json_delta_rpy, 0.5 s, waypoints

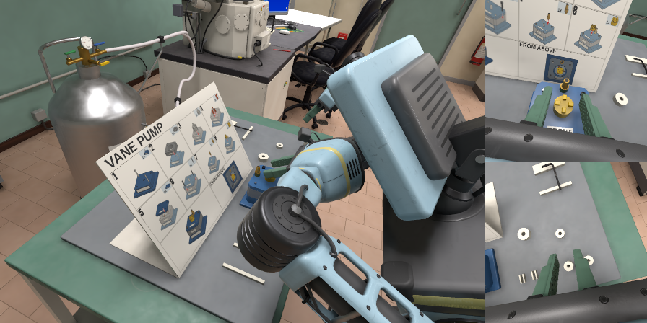R 439 -406 158, 47 -4 -88, -9 -100 0, 23. L 475 -125 126, 82 -7 -57, -8 -100 0, 42. Base. Camera 373 442 588, 25 -74 -62, -92 -38 9

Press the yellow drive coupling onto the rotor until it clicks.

{"right": {"position": {"x": -0.1, "y": 0.0, "z": -0.1}}, "left": {"position": {"x": 4.8, "y": 72.5, "z": 41.8}, "rotation": {"roll": 0.5, "pitch": 3.6, "yaw": -12.0}}, "base": {"forward": 0.1, "left": 0.1, "turn_left": 0.0}}
